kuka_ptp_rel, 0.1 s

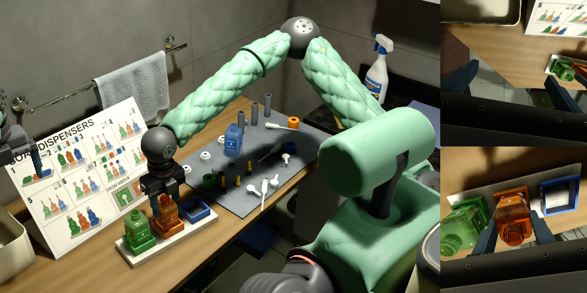R joints 120 6 -103 110 -64 72 -85, 531 228 923, 0 0 -100, 2 -100 0, 51. L joints 137 76 -106 105 -71 115 -148, 598 557 1137, 0 0 -100, 0 -100 0, 110. Torso joints 461. Camera -268 643 1776, 64 -48 -59, -60 -80 -1

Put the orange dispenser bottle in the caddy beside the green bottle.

R: GRIP(72.2)
